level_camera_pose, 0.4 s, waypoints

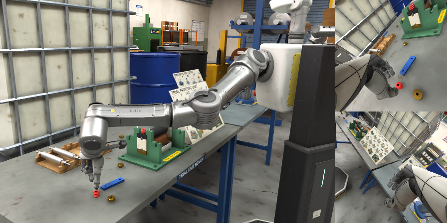R 807 188 1767, 0 100 0, -99 0 17, 34, tips 14 26 134, 25 76 136, 7 76 136, -11 76 131. L -234 479 861, 0 100 0, 41 0 -91, 38, tips 14 -24 135, 26 -78 136, 7 -77 135, -11 -43 71. Base. Camera 539, 1 26 97, 100 -2 0
R702547692500600500401500517034t500500500i500500500m500500500r500500500 L442620465500600500541500409038t500500500i500500500m500500500r500500500 B500500500

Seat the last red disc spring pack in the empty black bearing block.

Rm500499500 L442629465500600500541500409033t501495500i500502500m500502500r500500499
